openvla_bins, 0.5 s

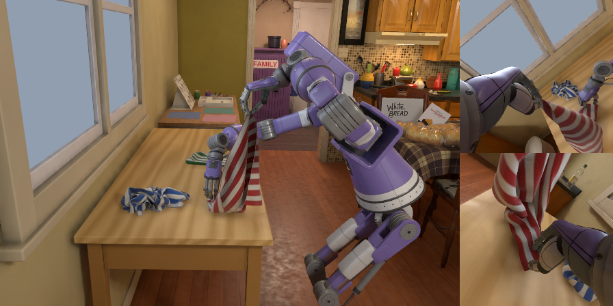R -59 167 1530, -4 97 23, -16 22 -96, 27, tips 15 25 125, 21 67 126, 4 66 126, -13 65 122. L 69 -136 1258, -28 90 33, 95 31 -6, 0, tips 16 -45 121, 21 -57 124, 4 -54 124, -13 -53 121. Base. Camera 1450, 2 -95 -30

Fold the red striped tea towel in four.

132 127 130 119 120 126 100 128 125 128 128 131 128 128 132 128 128 132 128 128 128 128 128 128 128 0 128 128 128 128 128 128 128 128 128 128 128 128 128 128 128
